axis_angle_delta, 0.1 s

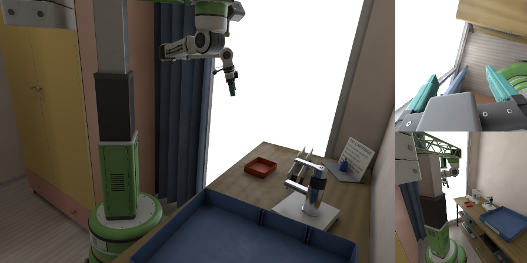R 543 272 324, 31 8 -95, -27 -95 -17, 94. Base. Camera 129 -1162 582, 14 93 -34, 99 -13 5

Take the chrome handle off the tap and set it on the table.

position: 5.5 -3.1 -2.7; rotation: 0.06 -0.81 -0.58 7.7
base: 0.0 0.0 0.0
